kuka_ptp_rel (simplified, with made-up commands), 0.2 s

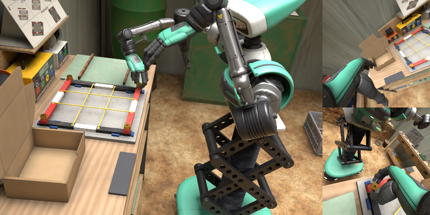R joints 104 47 -99 85 131 -85 -93, 477 -166 923, 0 0 -100, -60 80 0, 30, tips 15 24 124, 24 70 126, 6 70 125, -10 40 66, -21 39 59. L joints 117 66 -48 104 88 -115 34, 413 323 1268, 0 0 -100, -100 0 0, 96, tips 15 12 123, 21 -106 124, 4 -106 125, -13 -107 122, -28 -104 102. Torso joints 218. Base. Camera 519 1203 1701, -10 -83 -55, -99 6 9

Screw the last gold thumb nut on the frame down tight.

R: PTP_REL {A1 -0.07, A2 0.29, A3 0.03, A4 0.26, A5 -0.04, A6 0.61, A7 0.77}
R: GRIP(20.7)
R: SET_thumb({thumb_x -0.1, thumb_y 4.4, thumb_z 0.0})
R: SET_index({index_x 0.0, index_y -6.0, index_z 0.0})
R: SET_middle({middle_x 0.0, middle_y -5.0, middle_z 0.0})
